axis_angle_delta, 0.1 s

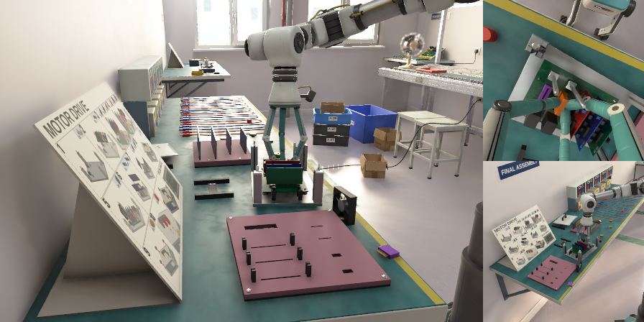R 501 -219 48, 5 14 -99, 29 94 15, 4, tips 0 -11 197, 4 6 198, -4 6 198. Base. Camera 852 605 361, -27 -91 -32, -96 29 -1

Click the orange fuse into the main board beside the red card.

position: 0.1 0.0 -0.2; rotation: 0.88 -0.46 -0.08 0.1; gripper: 2.1; thumb: 0.0 -0.6 0.2; index: 1.2 0.3 0.2; middle: -1.3 0.3 0.2
base: 0.0 0.0 0.0
